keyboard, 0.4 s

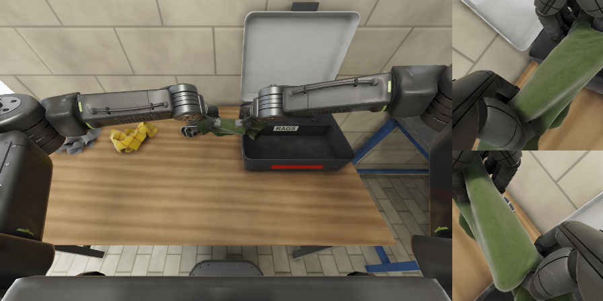R 65 408 415, -1 100 5, -28 -5 96, 1, tips 15 37 102, 16 54 104, 4 48 104, -10 49 102, -23 50 92. L -49 408 420, 1 100 5, -34 5 -94, 1, tips 15 -36 101, 18 -51 105, 4 -48 103, -11 -47 102, -23 -48 92. Base. Head 0 52. Camera 600, 0 79 61, 100 0 0

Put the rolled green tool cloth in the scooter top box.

R> a3 x1 L> a3 x1 B 8 -37 0.0
